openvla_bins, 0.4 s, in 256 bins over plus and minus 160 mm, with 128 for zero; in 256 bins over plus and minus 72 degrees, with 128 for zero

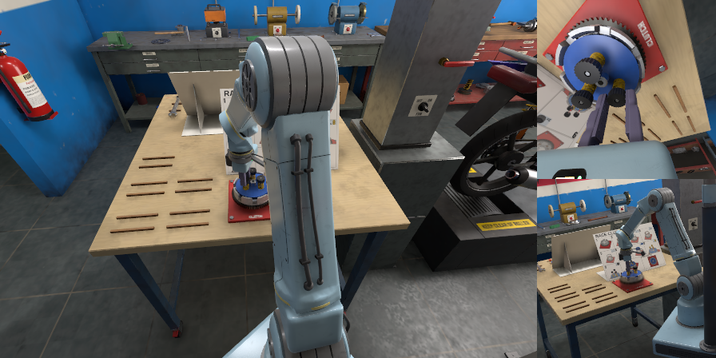R -73 5 745, -1 74 67, -28 64 -71, 24. Head -40 42. Camera 610, 0 -74 -67

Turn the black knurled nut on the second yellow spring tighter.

135 126 129 129 68 73 54 128 128
